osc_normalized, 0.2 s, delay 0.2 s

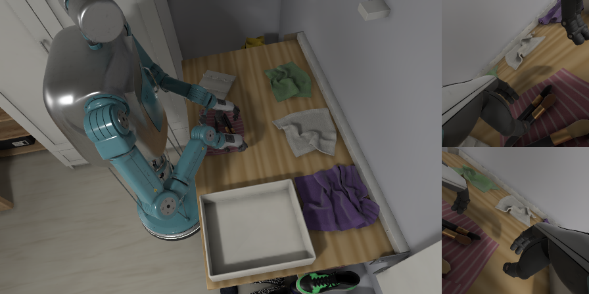R 394 -132 861, -1 14 -99, 100 -4 -1, 30, tips 15 24 124, 21 69 125, 4 70 125. L 401 47 833, 1 0 -100, -100 -6 -1, 51, tips 15 -14 124, 21 -80 125, 4 -80 125. Base. Camera 328 -798 1915, 1 55 -84, 98 -18 -11

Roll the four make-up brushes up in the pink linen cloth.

[0.052, 0.003, -0.002, 0.000, 0.000, 0.000, 0.37, 0.000, 0.000, 0.000, 0.008, -0.001, 0.000, 0.000, 0.000, 0.000, 0.000, 0.003, -0.046, 0.014, -0.003, 0.001, -0.07, 0.000, 0.000, 0.000, 0.000, 0.000, 0.000, 0.000, 0.000, 0.000, 0.000, 0.000, 0.000]
